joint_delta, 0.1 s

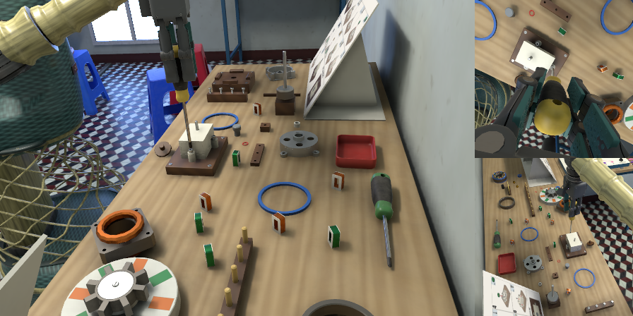R joints 111 -10 -98 101 67 -97 94, 554 -646 214, 0 -1 -100, -13 -99 1, 31. Torso joints 412. Camera 562 -1341 423, 10 86 -51, 98 -16 -8

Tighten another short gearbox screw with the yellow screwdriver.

R534495535503475530245491
